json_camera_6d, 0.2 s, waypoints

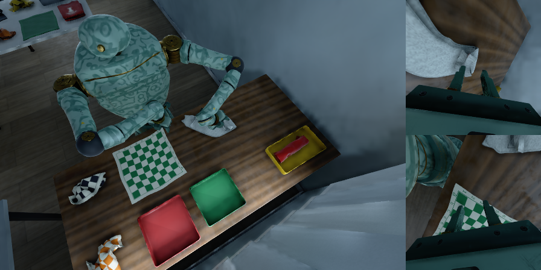R -220 -32 1015, 0 41 91, 96 24 -11, 44. L 127 -79 1061, 57 2 82, 65 -62 -43, 36. Base. Camera 1005, 0 -42 -91
{"right": {"position": [-0.220, -0.032, 1.015], "rotation": [0.266, -0.880, 0.394, 0.964, 0.241, -0.111], "gripper": 0.044}, "left": {"position": [0.127, -0.079, 1.061], "rotation": [-0.506, -0.781, 0.366, 0.650, -0.625, -0.432], "gripper": 0.036}, "base": [0.000, 0.000, 0.000]}

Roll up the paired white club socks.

{"right": {"position": [-0.220, -0.032, 1.015], "rotation": [0.266, -0.880, 0.394, 0.964, 0.241, -0.111], "gripper": 0.043}, "left": {"position": [0.134, -0.085, 1.059], "rotation": [-0.507, -0.780, 0.367, 0.723, -0.617, -0.312], "gripper": 0.036}, "base": [0.000, 0.000, 0.000]}
